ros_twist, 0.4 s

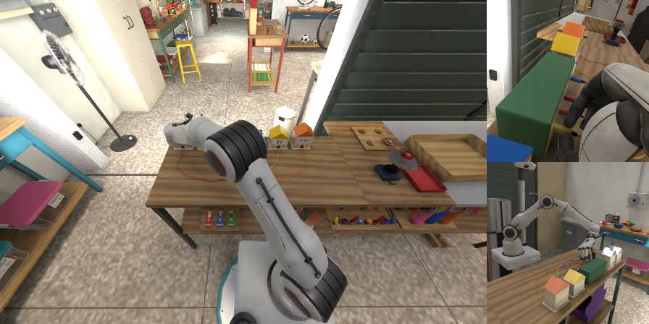R 626 281 898, 42 -18 -89, 0 -98 19, 1, tips 24 48 155, 26 78 157, 9 61 106, -14 57 94, -30 55 85. Camera 18 163 1516, 64 4 -77, 6 -100 0

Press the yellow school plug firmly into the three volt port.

twist: {linear: {x: 0.000, y: 0.000, z: 0.000}, angular: {x: 0.00, y: 0.00, z: 0.00}}
gripper: {position: 0.000}
thumb: {thumb_x: 0.005, thumb_y: 0.043, thumb_z: -0.019}
index: {index_x: 0.008, index_y: -0.031, index_z: -0.021}
middle: {middle_x: 0.000, middle_y: 0.000, middle_z: -0.016}
ring: {ring_x: 0.000, ring_y: -0.001, ring_z: -0.012}
little: {little_x: 0.003, little_y: 0.000, little_z: -0.012}
